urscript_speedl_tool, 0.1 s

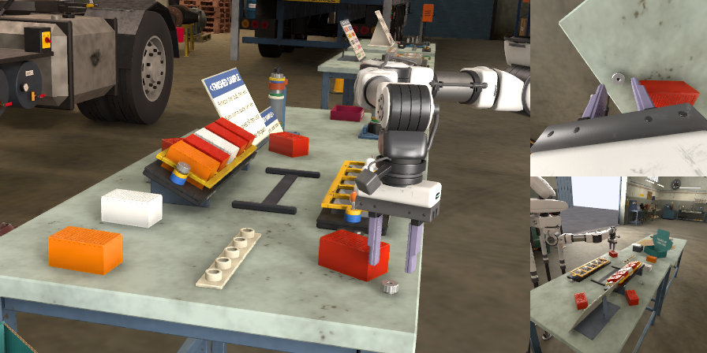R 202 376 991, 0 100 -1, -88 1 47, 44. Base. Camera 427, 1 25 97, 100 -4 0

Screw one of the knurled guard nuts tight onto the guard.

speedl(in_tool([0.003, 0.004, 0.031, 0.00, 0.00, 0.00]), a=5)
rq_move(152)
set_base([0.000, 0.000, 0.00])
